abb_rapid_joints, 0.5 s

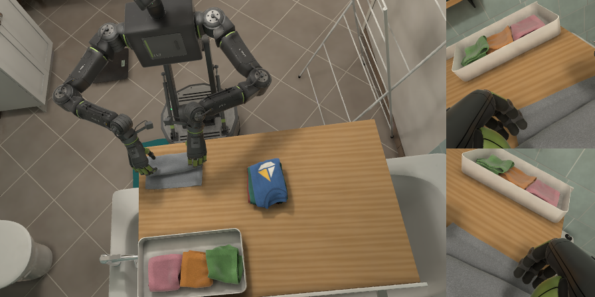R joints 86 38 -82 98 64 -67 66, 564 -97 939, -5 23 -97, 100 4 -4, 34, tips 15 22 124, 21 71 125, 4 72 125, -13 71 122, -28 74 109. L joints 77 31 -69 99 54 -80 70, 554 61 940, -5 -24 -97, -100 -3 6, 34, tips 15 -22 124, 21 -72 125, 4 -71 125, -13 -72 121, -28 -74 109. Torso joints 360. Base. Camera 1077 297 2248, -38 -7 -92, 8 99 -11
T_ROB_R: MoveAbsJ [86.1,38.4,-82.3,97.9,63.6,-67.4,65.6], vmax, fine, tool0;
T_ROB_R: g_MoveTo 34.4;
T_ROB_R: Set_thumb [15.3,22.2,124.1];
T_ROB_R: Set_index [21.2,71.5,125.0];
T_ROB_R: Set_middle [4.2,71.7,125.2];
T_ROB_R: Set_ring [-12.7,71.4,121.6];
T_ROB_R: Set_little [-27.6,74.0,108.9];
T_ROB_L: MoveAbsJ [76.7,31.0,-69.4,98.8,54.2,-79.9,69.9], vmax, fine, tool0;
T_ROB_L: g_MoveTo 34.4;
T_ROB_L: Set_thumb [15.2,-22.1,124.3];
T_ROB_L: Set_index [20.7,-71.6,125.1];
T_ROB_L: Set_middle [4.3,-71.4,124.8];
T_ROB_L: Set_ring [-12.8,-71.5,121.4];
T_ROB_L: Set_little [-27.8,-74.0,109.0];
Set_torso [360.0];
Set_base [0.0,0.0,0.0];

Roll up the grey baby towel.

T_ROB_R: MoveAbsJ [85.9,39.0,-82.4,99.3,62.6,-67.5,66.5], vmax, fine, tool0;
T_ROB_R: g_MoveTo 62.7;
T_ROB_R: Set_thumb [15.3,3.2,124.1];
T_ROB_R: Set_index [21.2,90.5,125.0];
T_ROB_R: Set_middle [4.2,89.7,125.2];
T_ROB_R: Set_ring [-12.7,89.9,121.6];
T_ROB_R: Set_little [-27.7,91.5,107.9];
T_ROB_L: MoveAbsJ [76.5,31.0,-69.7,99.7,53.1,-79.8,70.8], vmax, fine, tool0;
T_ROB_L: g_MoveTo 61.3;
T_ROB_L: Set_thumb [15.2,-4.1,124.3];
T_ROB_L: Set_index [20.7,-89.6,125.1];
T_ROB_L: Set_middle [4.4,-89.4,124.8];
T_ROB_L: Set_ring [-12.3,-88.0,121.9];
T_ROB_L: Set_little [-27.8,-90.0,108.0];
Set_base [0.1,0.1,0.0];
